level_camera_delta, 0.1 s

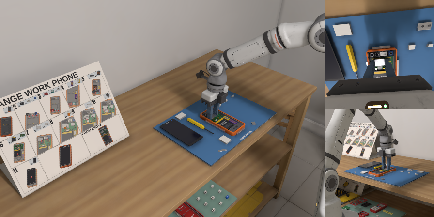R 200 746 1019, 0 100 0, 72 0 70, 28. Camera 775, 0 58 82, 100 0 0

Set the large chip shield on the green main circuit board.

R500504500500500500499
